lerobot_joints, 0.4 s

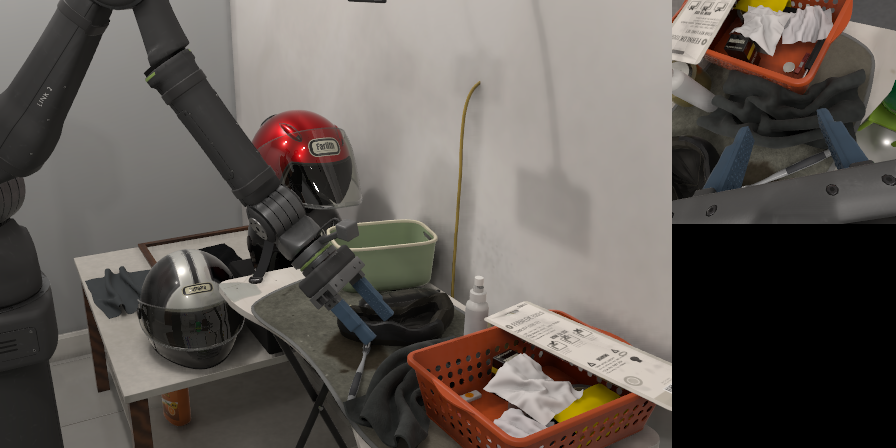R joints 30 45 102 -126 19 -38, 532 -357 118, 46 -56 -68, -77 -64 0, 70. Camera 72 -1142 603, 42 84 -34, 89 -45 -1
{"j1.pos": 29.5, "j2.pos": 44.6, "j3.pos": 102.0, "j4.pos": -126.2, "j5.pos": 18.9, "j6.pos": -38.0, "grip.pos": 64}

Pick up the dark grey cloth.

{"j1.pos": 28.8, "j2.pos": 47.7, "j3.pos": 99.6, "j4.pos": -125.6, "j5.pos": 18.0, "j6.pos": -38.5, "grip.pos": 64}
